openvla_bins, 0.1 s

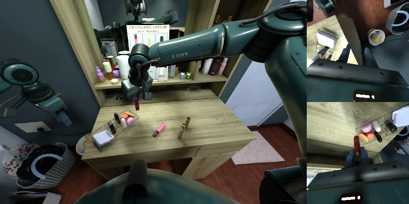R -80 -15 467, -21 54 82, -78 42 -47, 18. L -364 75 416, 0 75 66, -91 -28 31, 42. Base. Head -7 41. Camera 1212, 0 -75 -66

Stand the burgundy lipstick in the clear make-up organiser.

110 132 119 128 118 120 0 128 128 128 128 128 128 97 128 128 128 128 128
